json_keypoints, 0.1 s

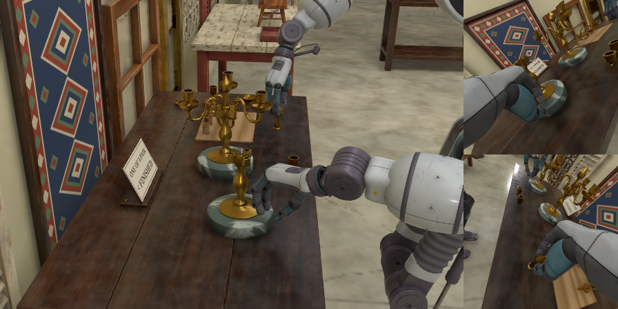R 455 -381 72, -1 -1 -100, 39 92 -1, 20, tips 21 36 153, 30 78 155, 5 75 154. L 428 263 65, 32 -18 -93, -82 45 -37, 14, tips 21 -41 153, 30 -75 154, 6 -75 155. Camera 371 1400 741, 12 -90 -43, -99 -14 1
{"right": {"points": [455.6, -380.3, 192.2, 446.8, -399.8, 72.5, 462.6, -362.9, 72.0], "thumb": [21.0, 36.0, 153.2], "index": [29.8, 78.5, 154.6], "middle": [5.5, 74.5, 153.9]}, "left": {"points": [389.3, 284.1, 176.1, 414.2, 270.3, 58.3, 441.6, 255.3, 70.7], "thumb": [21.2, -41.2, 153.3], "index": [29.6, -75.0, 154.1], "middle": [6.0, -75.3, 154.9]}}

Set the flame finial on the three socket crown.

{"right": {"points": [451.3, -372.4, 211.8, 445.6, -385.2, 92.0, 455.1, -361.8, 91.7], "thumb": [22.0, 49.5, 149.7], "index": [29.3, 69.2, 151.8], "middle": [5.8, 72.1, 153.3]}, "left": {"points": [389.2, 284.3, 176.0, 414.1, 270.5, 58.2, 441.6, 255.5, 70.6], "thumb": [21.3, -40.8, 153.1], "index": [29.6, -75.2, 154.2], "middle": [5.6, -75.3, 154.6]}}
